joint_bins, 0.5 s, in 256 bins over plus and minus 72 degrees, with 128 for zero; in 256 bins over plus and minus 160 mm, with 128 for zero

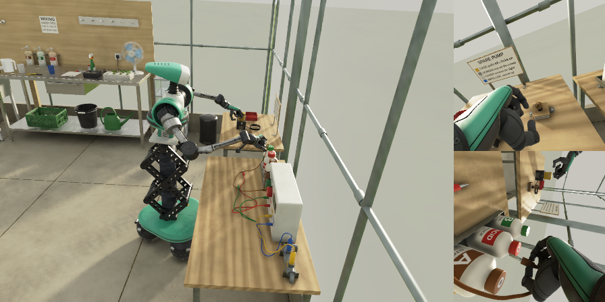R joints 48 43 -26 81 87 -54 -106, 668 -253 231, 83 3 -56, -5 100 -2, 1, tips 18 36 104, 19 59 106, 6 45 63, -10 43 56, -22 41 51. L joints -7 76 6 133 40 -56 72, 473 285 204, 28 -25 -93, -93 -30 -20, 14, tips 18 -26 106, 17 -67 108, 7 -43 74, -10 -40 66, -22 -39 59. Torso joints 290. Base. Camera 466 -2036 1111, -3 89 -45, 100 5 5

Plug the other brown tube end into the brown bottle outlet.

132 118 136 108 137 135 97 0 129 132 125 129 125 126 128 128 127 128 128 128 128 129 127 128 128 128 128 128 128 128 37 128 128 128 128 128 128 128 128 128 128 128 128 128 128 128 128 128 128 128
